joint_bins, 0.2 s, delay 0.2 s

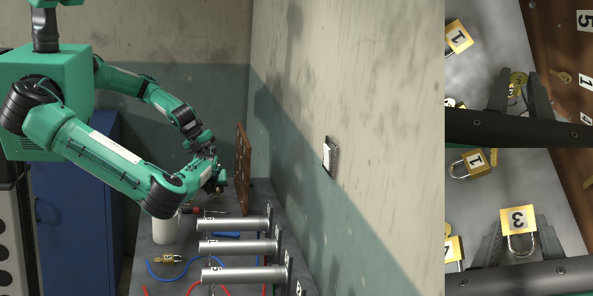R joints 61 14 -91 89 61 -39 -12, 559 157 867, 17 65 -74, 98 -8 16, 39. L joints 51 57 -71 124 -143 72 -45, 548 236 936, 53 -7 -85, 77 -38 51, 21. Torso joints 711. Base. Camera 523 -1419 1622, 3 94 -35, 100 -2 4

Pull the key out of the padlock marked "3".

126 125 128 121 132 127 125 68 144 133 118 134 119 131 73 0 128 128 128 128
